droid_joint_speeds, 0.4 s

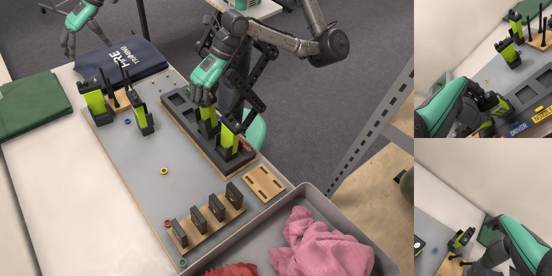R joints 87 17 -86 83 -129 77 -112, 572 21 286, 0 0 -100, 100 0 0, 96, tips 15 -12 123, 21 106 124, 4 106 125, -13 107 122, -28 104 102. L joints -15 45 17 136 40 -88 18, 358 327 215, -10 6 -99, -99 2 10, 26, tips 15 -25 124, 21 -67 126, 4 -66 125, -12 -66 122, -27 -63 110. Torso joints 369. Base. Camera 698 825 786, -35 -51 -79, -82 57 0

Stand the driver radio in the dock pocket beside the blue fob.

[0.00, 0.00, 0.00, 0.00, 0.00, 0.00, 0.00, 0.00, 0.000, 0.000, 0.000, 0.000, 0.000, 0.000, 0.000, 0.000, 0.000, 0.000, 0.000, 0.000, 0.000, 0.000, 0.000, 0.00, -0.01, -0.05, 0.00, -0.04, 0.03, 0.02, 0.88, 0.000, 0.000, 0.000, 0.000, 0.000, 0.000, 0.000, 0.000, 0.000, 0.000, 0.000, 0.000, 0.000, 0.000, 0.000, 0.000, 0.000, 0.000, 0.000]
